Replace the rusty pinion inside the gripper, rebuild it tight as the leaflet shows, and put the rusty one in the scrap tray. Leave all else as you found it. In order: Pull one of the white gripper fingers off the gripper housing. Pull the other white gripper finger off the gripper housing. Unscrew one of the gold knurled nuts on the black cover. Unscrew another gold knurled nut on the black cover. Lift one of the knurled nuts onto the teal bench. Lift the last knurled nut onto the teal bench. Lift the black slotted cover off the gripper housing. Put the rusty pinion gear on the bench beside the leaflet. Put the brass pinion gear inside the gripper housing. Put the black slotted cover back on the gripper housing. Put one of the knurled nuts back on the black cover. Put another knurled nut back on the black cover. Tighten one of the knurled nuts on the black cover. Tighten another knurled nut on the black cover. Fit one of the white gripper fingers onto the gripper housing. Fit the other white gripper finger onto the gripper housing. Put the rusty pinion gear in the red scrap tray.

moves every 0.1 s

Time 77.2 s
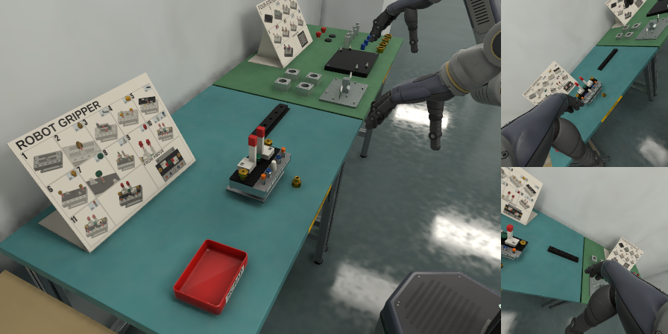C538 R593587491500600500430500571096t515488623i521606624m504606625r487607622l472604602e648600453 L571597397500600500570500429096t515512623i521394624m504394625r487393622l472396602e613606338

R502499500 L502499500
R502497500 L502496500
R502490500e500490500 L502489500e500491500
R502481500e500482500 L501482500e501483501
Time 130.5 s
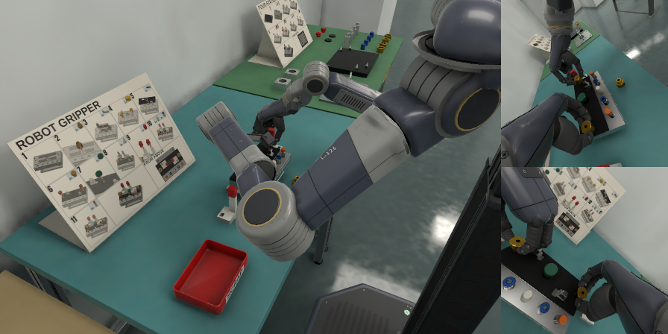C538 R512653474501600500404500529016t515532624i524564625m506563624r490541561l479540555e607635459 L493653437500600499477499403016t514469624i524438625m505438625r491460561l479460555e507599341

R501499501500452501500i498487496m500492497r500500497l500500498 L502499500500452500500r499500497l500500498
R501499500500453501500 L502499500500453500500
R501499500499454500500r500501497l500501498 L502499500500454501500r500499497l500499498e526529503
R501499500499453500500 L502499500500453501500
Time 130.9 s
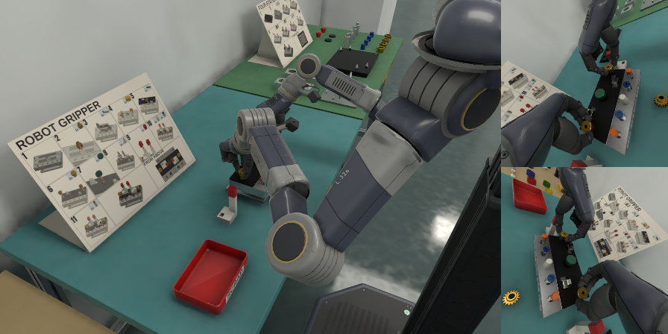C538 R512653474501600500408501460016t514532624i524563625m506563624r490541558l479540553e601634462 L494653437500600500546500411016t514469624i524438625m505438625r490459558l479460553e519611337

R501499501500450500500e463490516 L502499501500450501500
R501499500500448500500r500501499l500501498 L502499501500447501500r499499498l500499499
R501499500500447500500 L502499501500446500500e511519544
R501499500500449500500 L501499501500448500500
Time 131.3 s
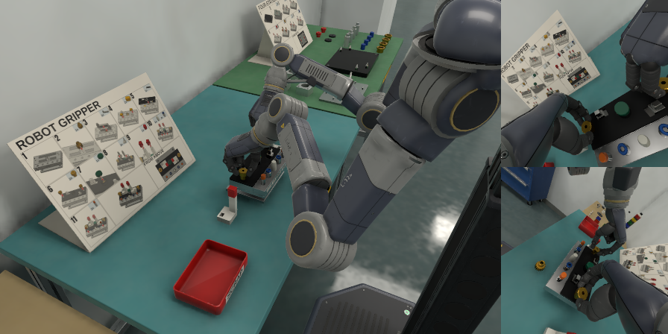C538 R512653474500600500464500407016t514532624i524563625m506563624r490542557l478541551e585628470 L494653438501600501595499470016t514469624i524438625m505438625r490458556l478459551e528623352

R501499500500455500500r499501499 L502499500499454501500
R502499500499465500500t502513496i499492498m500494498r500501499 L502499500499465501500t502486496i499507498m500506498r500499500e493497535
R502499500t500503499i500498499m500499499r500499500 Lt500497499i500502499m500501499r500499500
R502499500500504500500t500499500i500501500m500501500r500499501 L502499500500503501500t500501500i500499500m500499500r500501500
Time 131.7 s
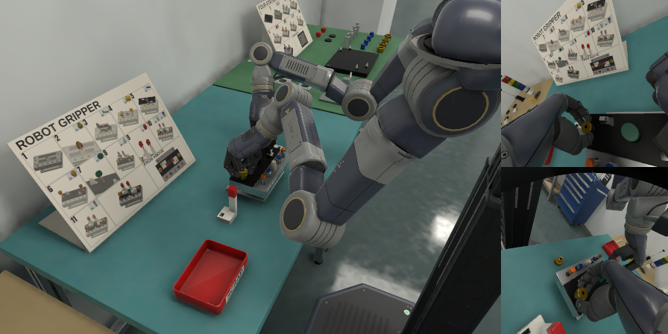C538 R512653474500600499502499400018t514531624i525564625m506564624r490542556l478541551e575622476 L494653438500600500600500509018t514470624i524438625m505437625r490458556l478459551e527623365

R502499500501525500500t500498500i500502500m500502500 L502499499500524500500t501502500i500497500m500498500r500501500
R502499500501541500500t501498500i500503500m500502500 L502499499499540500500t500503500i500496500m500497500e503500465
R502499499500549500500i500502500 L501499499500548500500
R501500499500552500500 L501499500500552500500t500501500m500498500e493486458
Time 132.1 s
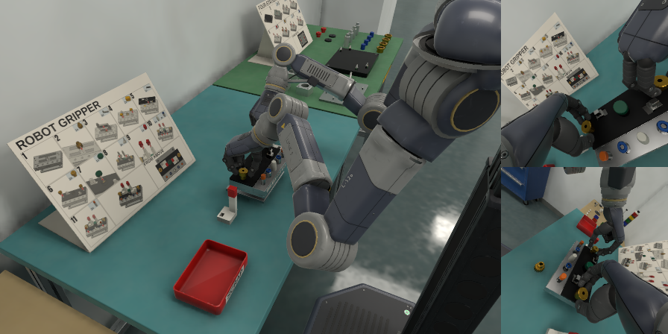C538 R512653474501600500443500418023t514529624i525567625m506567625r490542557l478541551e586629470 L494653438500600500586499450024t514473624i524434625m505434625r490459556l478459551e528623351

R501500500500552500500 L500499500500553500500
R501500500500552501500 L500500499500552500500r500500501l500501501
R501500500501549501500 L500500499501549499500r500500503
R501499499501546500500 L500500499501547499500t501501500i499500500m501500500r500501503l501502505
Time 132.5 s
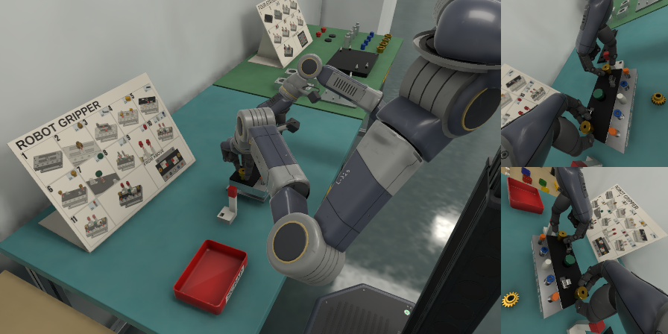C538 R512653474500600500402500480023t514529624i525567625m506567625r490542557l478541551e602634461 L494653437500600499527499404025t514473624i524433625m505433625r490459558l478460552e519611338

R501499499500546500500m500499500 L499499499500546500500
R501500499500546501500 L499499500500546500500r500500502
R501500499500547500500t500499500r500500502l500499501 L500498502501547499500r500500502l500500503
R500500500500549500500 L501498502501549499500l500500502
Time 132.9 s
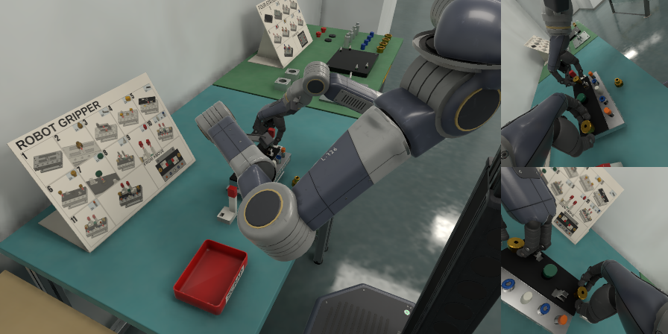C538 R512653474500600500413500549023t514528624i525567625m506566625r490542558l478541551e607635459 L493653437500600499457499410026t515474624i523433625m506433625r490459561l479461557e508600342

R500499500500548500500t501503501i499495500m500497501r500499509l501498509 L501498501500547500500t500496500i500504500m500505500r500500505l500500503
R500499500500543500500 L501499501500543500500e482484539
R501499500500531500500t501501500i499498500m500499500r500499506 L501499501500531500500t500496500i500504500
R501500500500514499500t502508498i499498499m500498499r500500501l500500501 L501499500500514500500i500501500m500502499r500500501
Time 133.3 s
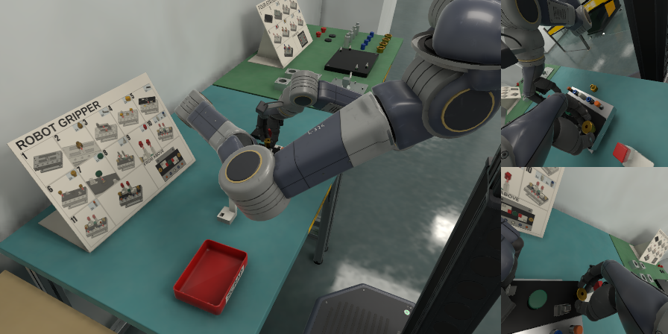C538 R512653474499600500451500587020t514528625i524564625m506564625r490540566l479539560e598633458 L493653438500600500417500445020t515471624i524436626m506437626r490459566l478461560e501595357

Rt502516495i499494498m500495497r500500497l500500497 Lt501489497i499505498m500505497r500500498l501500498
Rt503522492i499491497m500492496l501500497 L502499499500500500500t501481494i499509497m500509496r500500497
R501499500500500500500r500500497 Lt502479493i499511497m500510496l501500497
R501499500500499500500t502515496i499492498m500494498r500500497l501501497 L501499500500499500500t502479493i499511497m500511496r500500497l501500497
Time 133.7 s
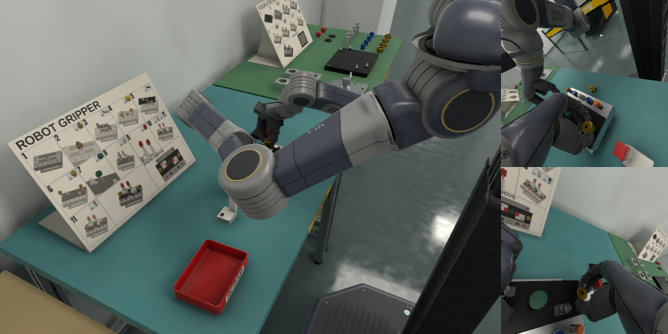C538 R512653473500600500451500587016t514531624i524563625m506562624r490540563l479539557e597633458 L493653438500600500416500445016t515469624i524438625m506438625r490460563l479461557e500595358

R501499500500497500500t502517495m500493498 L502499500500497500500r500500497
R501499500500486500500t502519494i498490497m500492497r500500497 L502499499500486500500l500500498
R501499500500469500500t502515495i498493498m500494498r500500497l500500498 L502499499500469500500r500500497l500500498e510509472
R502499500500458500500l500500498 L502499499500457501500
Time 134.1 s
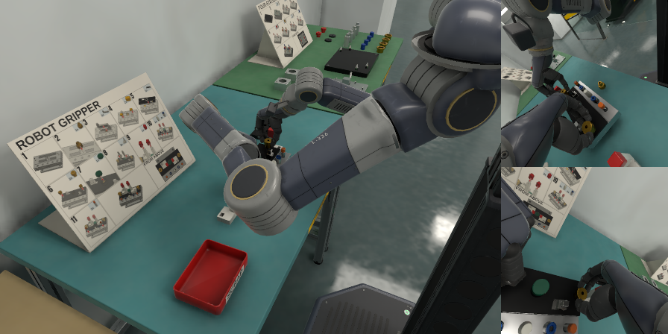C538 R512653474501600500426501567017t515531624i524563625m507562624r490540559l479540553e602634459 L493653438500600500438500421016t514469624i524438625m507438625r490460559l479461554e503597351

R502500500500452501500t502516495i499492498r500501497l500500498 L502500499500452501500t504479493r500499497l500499498
R501500500500451501500t501519494i499490497m499492497l500501498 L501500499500451500500e518511469
R501499500500454500500t501521493i498488496m499491496 L502500499500453500500
R501499500500455500500r499501499 L502500499500455500500t504480493i498509497m499510496r500499499l500499499
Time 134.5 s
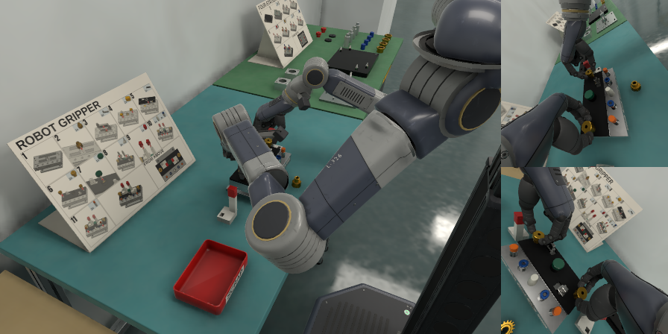C538 R512653474500600500400500502016t515532624i524563625m506562624r490541557l479541551e607635460 L493653438500600499505499400016t514469624i524438625m507438625r490459557l479460552e511602337

R501500500500455500500l500501499 L503500500500456500500
R502499500500456500500r499501499 L503499500500456500500t504481494l500499499
R502499500500454500500 L502499500500453500500r499499499l500499499
R501500500500450500500 L502499501500449501500t504480493m499511495
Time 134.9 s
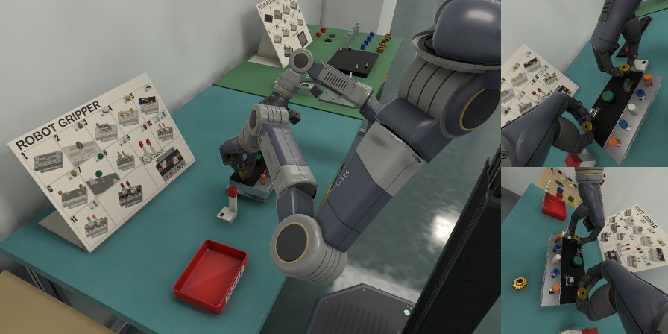C538 R512653474500600501422500437016t514532624i524563625m506562624r490542556l478542550e596633464 L493653438501600500568499427016t515469624i524438625m506438625r490458556l478458551e520614340

R501499500500447500500 L502499501500447501500
R502499500499447500500 L502499501500447501500e509518546
R502499500499451500500 L502499501499450501500
R502499500500457500500t502519493i499490497r500501500 L502499501499456501500t503480493m500509496
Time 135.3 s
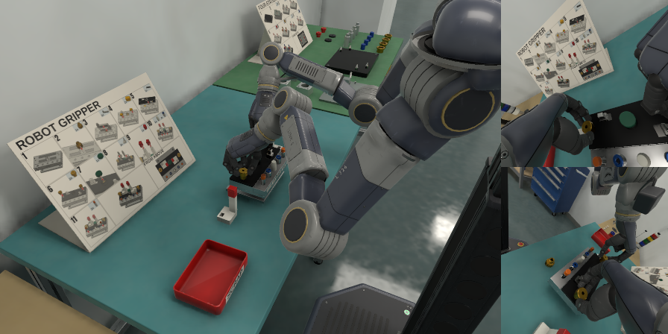C538 R512653474500600500487500401016t514532624i524563625m506562624r490542556l478542550e580625475 L494653438501600500600499494016t515469624i524438625m505438625r490458556l478458551e526623358

R502499500500473500500t501509498i499495499m500496499 L502499501500472501500t501490497i499505498m500504498
R502499500500492500500t500499500i499500500m500500501r500499500 L502499500500491501500t500501500i500499500m500499500
R502499500501513500500t500498500i500501500m500501500r500499500 L502499500500512500500t501502500i500498500m500499500e497498489
R502500500501532500500t500497500i500503500m500503500e519515484 L501499500499532500500t501503500i500497500m500498500
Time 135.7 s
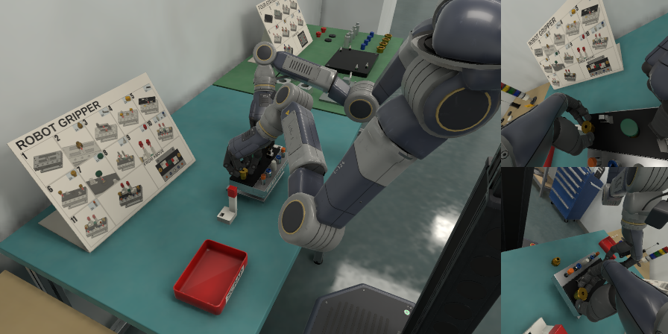C538 R512653474500600500489500401020t513529624i524565625m505565625r490542556l478542550e577623476 L494653438500600500600500495020t515471624i524436625m505436625r490458556l478458551e526623362

R502500500500545500500m500502499 L501499500500545500500t500503500m500498500
R501500500500551500500 L501499499500550500500i500498500e498490456
R501500500501553500500 L501499499500552500500t500501500m500499500
R501500500501553501500 L501500499500553500500e479471462
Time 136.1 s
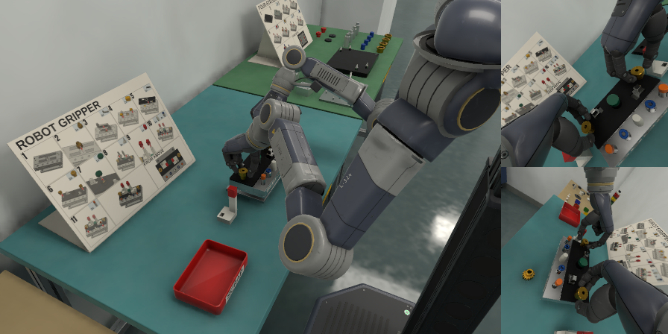C538 R512653474501600500423501437024t514528624i523567626m505566625r490542556l478542550e592631466 L494652438500600499569499427025t515473624i524434625m505434625r490458556l478458551e524618345

R501499500500550501500i500499500 L501500499501551499500
R501499499500546501500 L500500499501547499500
R501500499500545500500 L499499500501544500500
R501500500500544500500m500499500 L500499500500544500500
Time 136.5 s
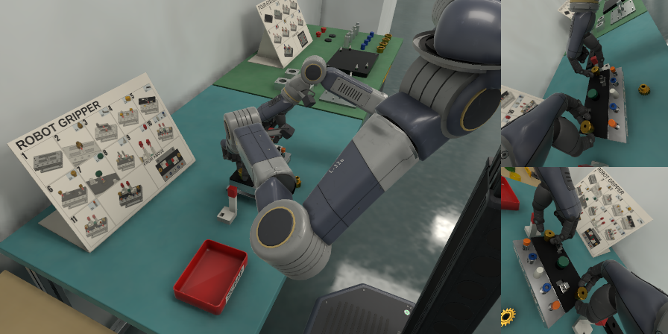C538 R512653474501600500400501503023t514528624i524566626m505566625r490542556l478542550e605634460 L494653437499600499505499400025t515473624i524433625m505434625r490458556l478458551e513603336

R501499500500544500500 L500499501500544499500
R501499499500546500500 L500498502501546499500r500501502l500501501
R501500499500549500500t501501500i500498500m501500501r500499504l500498504 L500498501501549500500t500499500i499501500m501502500r500502507l501502506
R501500500501547500500t501504500i500495500m501497501r500499510l501497509 L501498501500547500500t500496500i499504500m501505500r500502510l501503508
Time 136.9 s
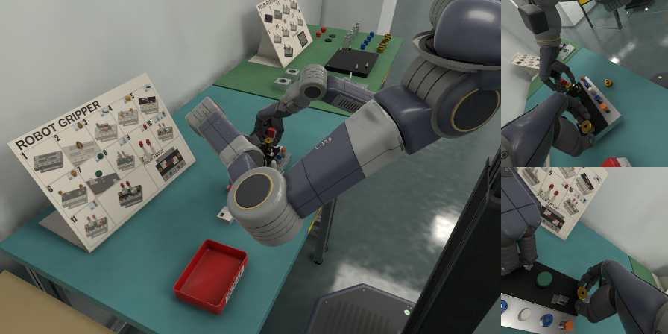C538 R512653473500600499426500567022t514528624i524566626m506566625r490541558l478540553e605634459 L493653437500600500438500421024t515473624i524434625m506435625r490459561l478460555e504597346

R500499500501541500500t501502500i500498500m501500500r500499509 L501499501500541500500m501504500
R501499500500526500500t502507498i499496498m500498498r500500504l501500504 L501499500500526500500t500496500i500504500m500500499e491490526
R501499500500507500500t503516495i499493497m499495497r500501498l500501498 L501499500500507500500t500496499i500502499m500503498
R502499500500485500500t503522492i499491496m499492496r500500497l501500497 L502500499500485500500t500488496i499506498m500507497r500500497l500499498
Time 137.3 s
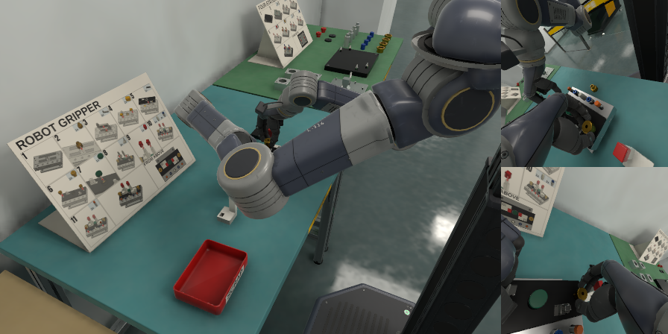C538 R512653473500600500446500584017t515531624i524563625m506563624r490541563l479539557e598633458 L493652438500600500420500440019t516471624i524436625m506437625r490460566l479461559e500593357

R502499500500466500500i499491497m500493497r500500497l501500497 L502500499500466500500t501483495i499509497m500510497l501500497e510510469
R501499501500456500500i498490497m500493498r500500497l501501498 L502499499500456500500t502485496i499507498m500508498l501499497
R501499501500453500500t501519494l500500498 L502499499500453500500t503484495i499508498m499509497r500500497l501499497
R501499501500453501500r500500497l500500498 L502500499500453500500t503481494i498509497m499510496e521516472
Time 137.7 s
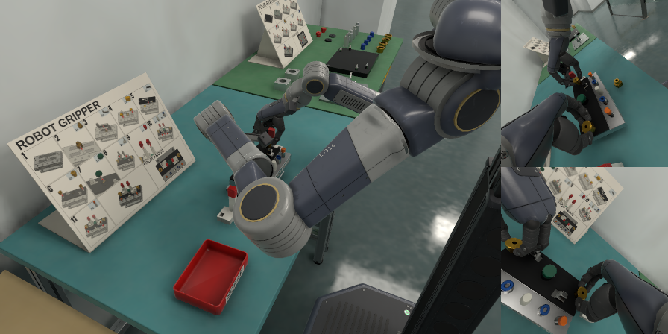C538 R512653474501600500406501534016t515532623i523564625m506563624r490541560l479540554e606635459 L493653437500600500472500404017t514469624i524437625m506437625r490460562l479460555e506598342

R501499501500455501500r500501497l500500498 L502500500500454500500t504481493m499511495r500500497l500500498e523521481
R501499501500456500500 L502500500500455501500r500499497l500500498
R501499501499455500500 L502499500500455501500l500500498
R501499500499454500500m500492497r500501498l500501499 L502499501500454500500i499510497m500510496r500499497l500499498
